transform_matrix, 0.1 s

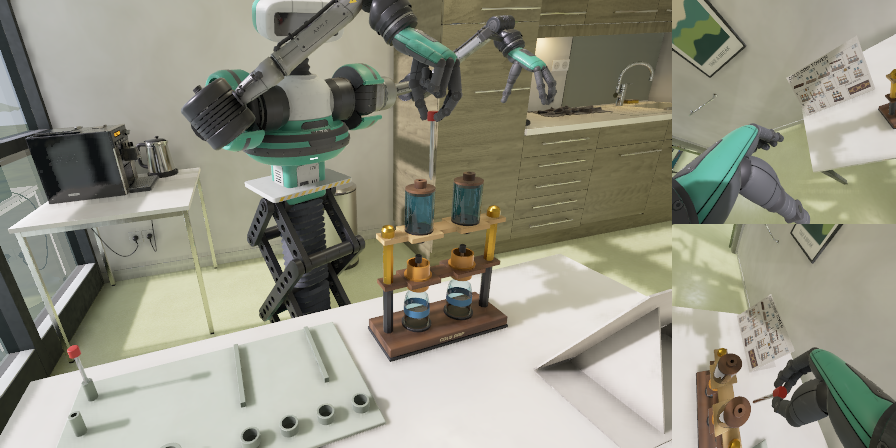R 523 -52 1232, -2 0 -100, 91 42 -2, 10, tips 16 33 124, 24 58 125, 7 58 125, -10 43 56, -22 42 51. L 410 489 1205, -1 0 -100, -100 1 1, 96, tips 15 12 123, 21 -106 124, 4 -106 125, -13 -107 122, -28 -104 102. Base. Camera 952 -597 1309, -74 55 -38, 62 79 -5
right matrix: -0.419 0.908 -0.017 0.523 0.908 0.419 -0.004 -0.052 0.004 -0.017 -1.000 1.232; gripper: 0.010; thumb: 0.016 0.033 0.124; index: 0.024 0.058 0.125; middle: 0.007 0.058 0.125; ring: -0.010 0.043 0.056; little: -0.022 0.042 0.051
left matrix: -0.008 -1.000 -0.005 0.410 -1.000 0.008 0.001 0.489 -0.001 0.005 -1.000 1.205; gripper: 0.096; thumb: 0.015 0.012 0.123; index: 0.021 -0.106 0.124; middle: 0.004 -0.106 0.125; ring: -0.013 -0.107 0.122; little: -0.028 -0.104 0.102
base: 0.000 0.000 0.000

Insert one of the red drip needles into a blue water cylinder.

right matrix: -0.458 0.889 -0.007 0.527 0.889 0.458 0.002 -0.004 0.005 -0.005 -1.000 1.248; gripper: 0.000; thumb: 0.017 0.047 0.120; index: 0.023 0.051 0.122; middle: 0.006 0.051 0.122; little: -0.021 0.042 0.051
left matrix: -0.008 -1.000 -0.005 0.410 -1.000 0.008 0.000 0.489 0.000 0.005 -1.000 1.205
